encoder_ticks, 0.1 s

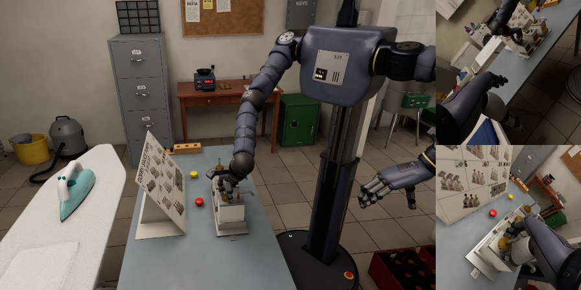R joints 58 -7 -78 33 43 -105 152, 557 -89 149, 0 0 -100, -35 -94 0, 29, tips 15 25 124, 24 69 126, 6 68 125, -10 42 56, -22 42 51. L joints 74 91 -91 109 113 -46 -51, 420 381 327, 0 0 -100, -57 82 0, 96, tips 15 12 123, 21 -106 124, 4 -106 125, -13 -107 122, -28 -104 102. Torso joints 935. Base. Camera 1128 551 807, -57 -68 -46, -76 65 -2
2713,1973,1159,2427,2534,851,3780,29,15,25,124,24,69,126,6,68,125,-10,42,56,-22,42,51,2887,3080,1014,3292,3339,1522,1470,96,15,12,123,21,-106,124,4,-106,125,-13,-107,122,-28,-104,102,935,0,0,2048

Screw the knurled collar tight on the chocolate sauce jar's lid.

2720,2019,1087,2534,2556,864,3744,34,14,22,124,24,73,126,6,71,125,-10,42,56,-22,42,51,2886,3079,1014,3293,3338,1523,1470,96,15,12,123,21,-106,124,4,-106,125,-13,-107,122,-28,-104,102,935,0,0,2048
